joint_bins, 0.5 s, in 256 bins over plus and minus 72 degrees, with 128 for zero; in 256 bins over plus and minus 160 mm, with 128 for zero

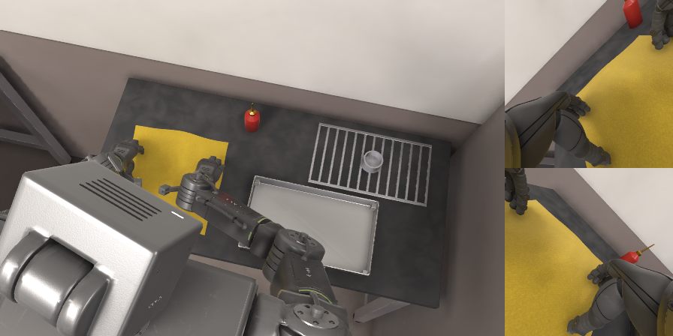R joints 32 -1 -83 62 -6 -60 82, 440 86 13, 0 -1 -100, 100 7 0, 70, tips 13 -2 104, 18 81 105, 3 81 105, -10 81 102, -24 82 89. L joints -3 37 -30 90 3 -40 47, 427 276 15, 0 0 -100, -100 -8 0, 70, tips 13 2 105, 18 -81 106, 3 -81 105, -10 -81 102, -24 -82 89. Torso joints 911. Base. Camera 36 -146 1199, 37 10 -92, 28 -96 1

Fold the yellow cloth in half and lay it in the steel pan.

128 127 128 127 128 129 128 223 128 128 128 128 128 128 128 128 128 128 128 128 128 128 128 128 128 128 127 128 128 128 210 128 124 128 128 130 128 128 129 128 128 132 128 129 132 130 128 128 128 128
